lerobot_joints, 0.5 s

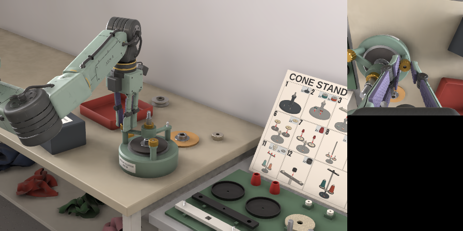R joints 105 97 -69 123 108 -104 -164, 499 -257 916, 0 0 -100, -10 100 0, 23. Torso joints 592. Base. Camera -433 -1293 1571, 67 62 -42, 69 -73 2
{"j1.pos": 105.4, "j2.pos": 97.0, "j3.pos": -68.8, "j4.pos": 123.1, "j5.pos": 107.9, "j6.pos": -103.5, "j7.pos": -164.4, "grip.pos": 19, "t1.pos": 592.0, "forward.pos": 0.0, "left.pos": 0.0, "turn_left.pos": 0.0}

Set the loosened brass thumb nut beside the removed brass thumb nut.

{"j1.pos": 107.8, "j2.pos": 103.8, "j3.pos": -72.2, "j4.pos": 122.9, "j5.pos": 111.5, "j6.pos": -96.9, "j7.pos": -115.9, "grip.pos": 29, "t1.pos": 590.3, "forward.pos": -0.1, "left.pos": 0.0, "turn_left.pos": 0.0}
